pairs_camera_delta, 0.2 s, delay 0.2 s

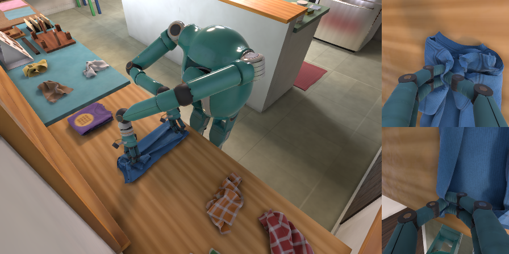R -55 27 1246, 35 84 42, -67 -9 74, 0, tips 0 -6 142, 12 7 145, -12 7 145. L -283 168 1110, 8 92 37, -74 -20 65, 0, tips 0 5 142, 12 -8 145, -12 -8 144. Base. Camera 1761, 0 -67 -74

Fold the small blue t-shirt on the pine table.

R: position x=+2 y=+1 z=-1 rotation rx=-0.4 ry=+0.3 rz=-0.2 thumb thumb_x=+0 thumb_y=+21 thumb_z=-13 index index_x=+0 index_y=-18 index_z=-9 middle middle_x=+0 middle_y=-19 middle_z=-9 | L: position x=+5 y=+4 z=-3 rotation rx=+0.9 ry=-0.4 rz=+0.3 thumb thumb_x=+0 thumb_y=-20 thumb_z=-12 index index_x=+0 index_y=+19 index_z=-9 middle middle_x=+0 middle_y=+17 middle_z=-9
